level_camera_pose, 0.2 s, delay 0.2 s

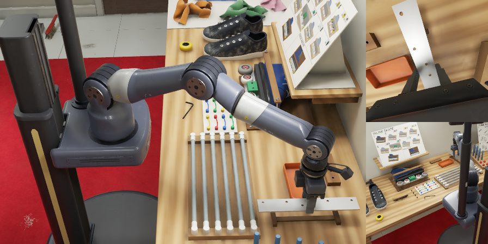R 311 1077 952, 0 100 1, 0 1 -100, 44. Base. Camera 1144, -2 63 78, 100 4 0
R578769488500600501500501400044 B500500500

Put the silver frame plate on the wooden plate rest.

R577778487500600501500501400033
